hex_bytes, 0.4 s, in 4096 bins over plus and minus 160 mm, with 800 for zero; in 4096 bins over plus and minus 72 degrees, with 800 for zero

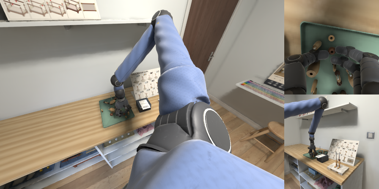R -170 706 560, 0 100 0, -86 0 -51, 8, tips 0 -18 159, 15 18 161, -15 8 159. Base. Head -56 40. Camera 726, 0 65 76, 100 0 0

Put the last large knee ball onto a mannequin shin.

84A66351D7FA7FC7EAFFF800800800800800800800800800800800800800800
